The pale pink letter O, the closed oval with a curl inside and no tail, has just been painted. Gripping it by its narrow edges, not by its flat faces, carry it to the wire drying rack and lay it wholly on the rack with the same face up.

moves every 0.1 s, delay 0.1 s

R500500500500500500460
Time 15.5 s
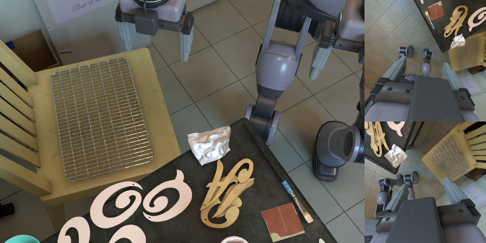C561 R488644369500600500404500527094e475581439 L562627339500600500403500525094e633585340

R496507501498501501460
R490517503495502502460
R484525503493504503460
R482529501491505504474
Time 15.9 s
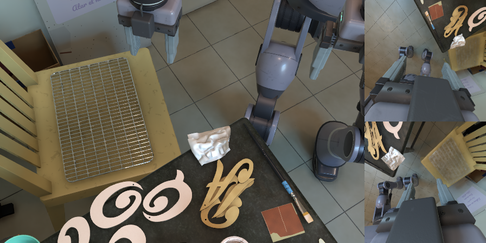C561 R485649370498600495404499529054e473585442 L562627339500600500403500525094e633585340

R481531499489506504500e493536520
R480531491487506505500e496527515
R479531482486507506500e498516504
R481526476487507506500e496523498
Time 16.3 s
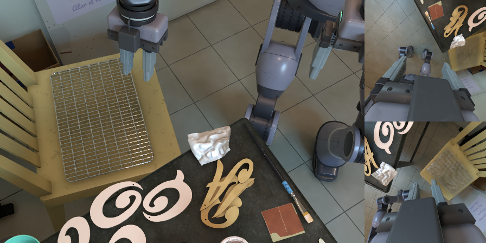C561 R476663367490597478407498537032e470599449 L562627339500600500403500525094e633585340

R484518473488506505500e494551496
R484512471488506505500e498572494
R484510463488507506500e505579483
R486507452487507506500e510568469
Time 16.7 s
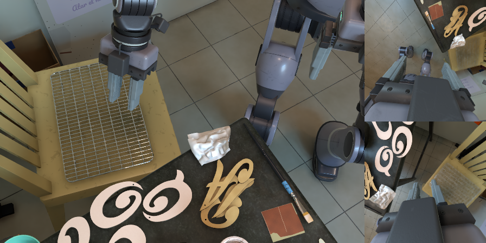C561 R468670355479590463412499547032e469619448 L562627339500600500403500525094e633586340

R488507448491505504500
R488507448
R488508448
R488510450
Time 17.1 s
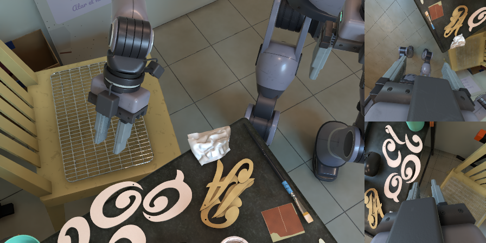C561 R463674329473585455414500552032e476646424 L562627339500600500403500525094e633585340

R489513458
R490515466
R492514478
R494512489
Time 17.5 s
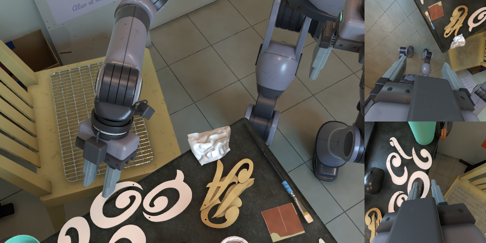C561 R459680315473585455414500551032e480648411 L562627339500600500403500525094e633585340

R495509495
R496506497
hold
hold
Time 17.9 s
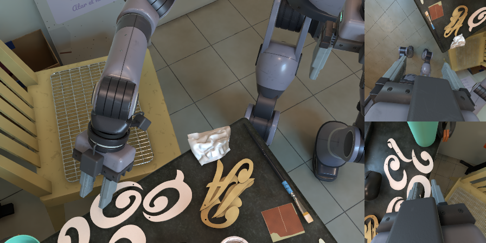C561 R458683313473585455414500551032e482649408 L562627339500600500403500525094e633585340

hold
R498508500
R497516500500501500500
R498518501
R499514501
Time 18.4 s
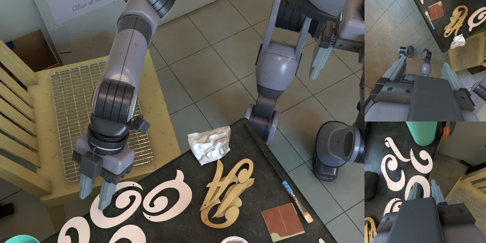C561 R457686313473585455414500552032e483650408 L562627339500600500403500525094e633585340

R500510500
R500506500
R500504500
hold
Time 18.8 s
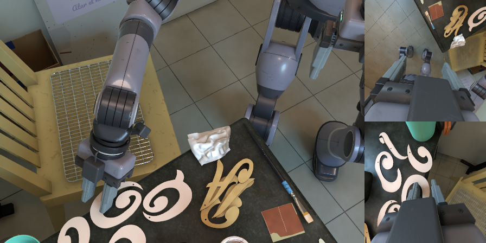C561 R457690313473585455415500552032e484652408 L562627339500600500403500525094e633585340

R500504500500501500483
hold
hold
hold
hold
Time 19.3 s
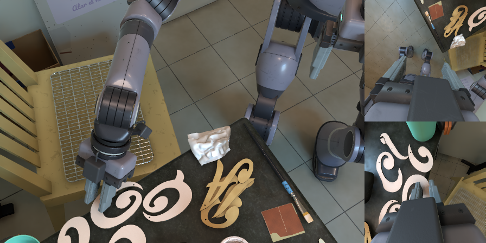C561 R457690312473585454415501552019e484652408 L563627339500600500403500525094e633585340

hold
R498497501
R498490501
R500479500
R500475500
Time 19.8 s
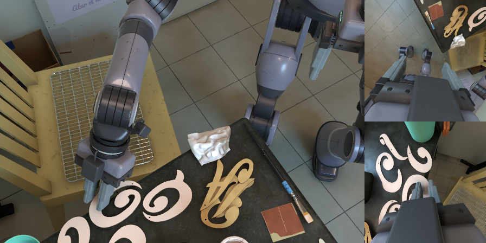C561 R457688313472585455415500553019e483651408 L562627339500600500403500525094e633586340

R500484500
R500495500
hold
hold
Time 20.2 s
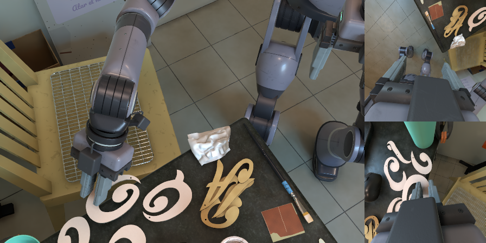C561 R457682313472585455415500553019e482649408 L562627339500600500403500525094e633585340

R497500512
R493501526
R488502540500503500500
R485504548500506500500
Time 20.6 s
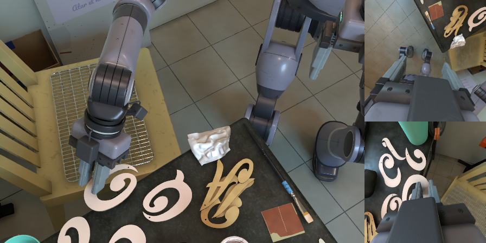C561 R455682320472585455415500553019e480649413 L562627339500600500403500525094e633585340

R484507552500509500500e484485550
R484510553501510499500e486479550
R484513552501510499500
R484517551500511500500
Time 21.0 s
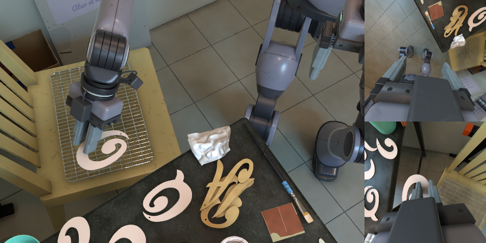C561 R448685343466585459423500564019e474643435 L562627339500600500403500525094e633586340

R485522549500512500500
R486526547501512500500e492449523
R487530546501512500500e490438504
R488533545501512499500e493445492
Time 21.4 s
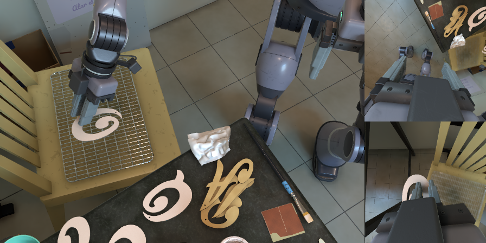C561 R441695364459584466436500577019e470626450 L562627339500600500403500525094e633585340

R489536543500512499500
R488537542500513500500
R488538540500513500500
R489540537500512500500
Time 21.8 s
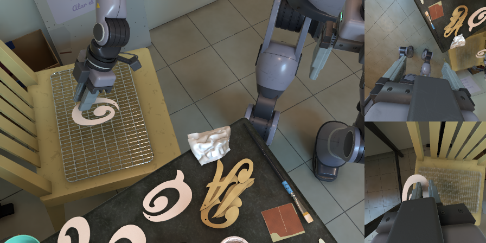C561 R436713385453585475453500588019e469615449 L562627339500600500403500525094e633586340

R489542536500512500500e507537517
R490543534500512500500e511542519
R490543534500511500500e514541518
R491544531500510500500e516542513
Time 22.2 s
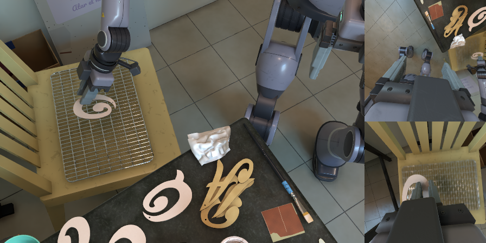C561 R432729398450585482467500594019e472627454 L562627339500600500403500525094e633585340

R490545530500509500500e517541508
R491544528500507500500
R493539525
R495532520
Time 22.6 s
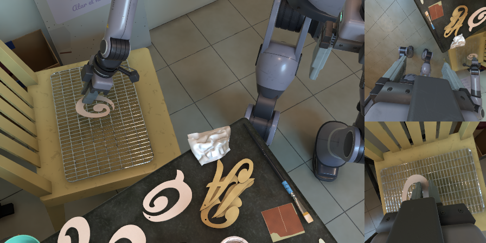C561 R428749411449585489478500598019e479645458 L562627339500600500403500525094e633586340

R496523514
R497515509
R498508506
R499505503
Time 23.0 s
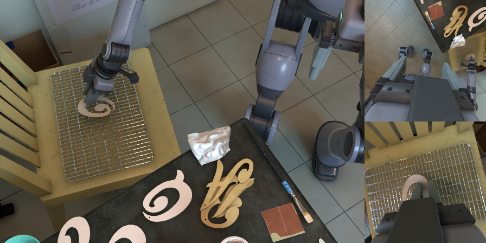C561 R426758417449585488478500598019e484654457 L562627339500600500403500525094e633586340

R500502502
R501500501500501500500
R500500500
hold
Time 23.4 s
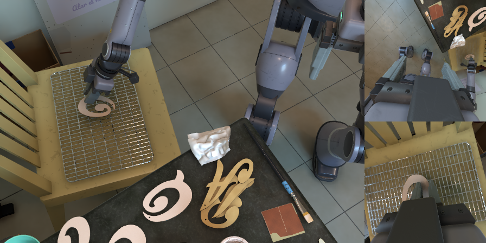C561 R426758418448585489479500598019e484655457 L562627339500600500403500525094e633586340

hold
R500510500
R500520500
R500522500
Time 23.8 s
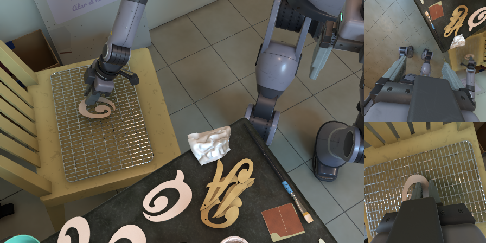C561 R426762418449585489479500598019e485657456 L562627339500600500403500525094e633586340

R500517500
R500512500
R500508500
hold
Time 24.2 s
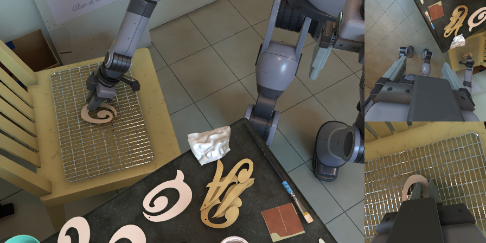C561 R426768418448585489479500598020e489664450 L562627339500600500403500525094e633586340

hold
hold
R501502500500500500511
hold
hold
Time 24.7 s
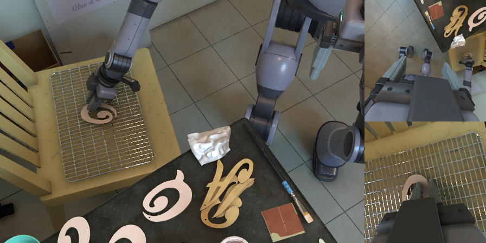C561 R426768417448585489479500598019e490664449 L563627339500600500403500525094e633586340

hold
hold
hold
R500497501
R500487501
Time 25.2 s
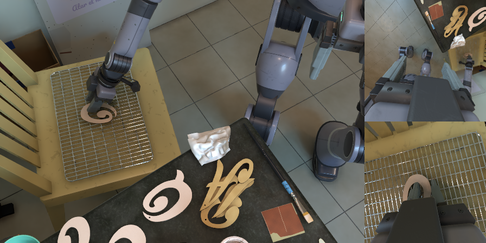C561 R426768417448585489479500598030e490664449 L562627339500600500403500525094e633586340

R502471502
R508458503e481460531
R514457503e480455526
R518465502
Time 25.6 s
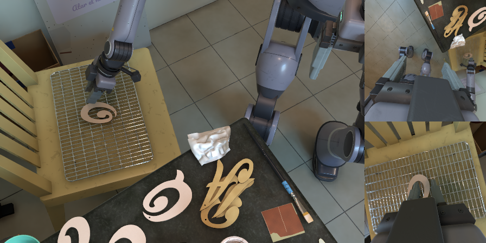C561 R428755418448585489479500598030e484654459 L562627339500600500403500525094e633586340

R516476502
R508489501
hold
hold
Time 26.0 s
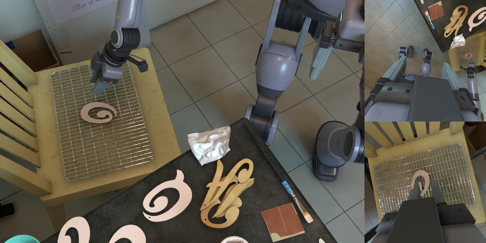C561 R434746419448585489479500598030e480642464 L562627339500600500403500525094e633586340

hold
hold
hold
hold
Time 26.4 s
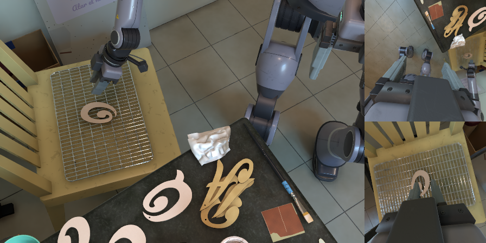C561 R434746419448585489479500598030e480642464 L562627339500600500403500525094e633586340

hold
hold
hold
hold
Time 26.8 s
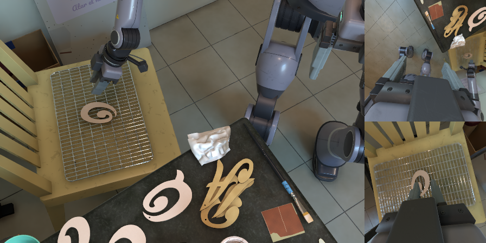C561 R434746419448585489479500598030e480642464 L562627339500600500403500525094e633586340

done
